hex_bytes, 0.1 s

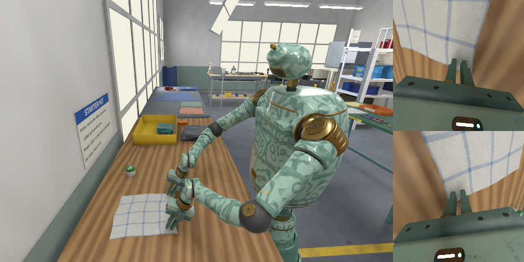R -119 699 909, -44 89 -4, -89 -45 -7, 11. L -95 699 690, -44 90 -3, 89 44 7, 11. Base. Camera 1518, 1 36 93, 100 -2 0

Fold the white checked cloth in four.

8017F47F3800800800E0E80380E7F27FD8067FDE0C800800800
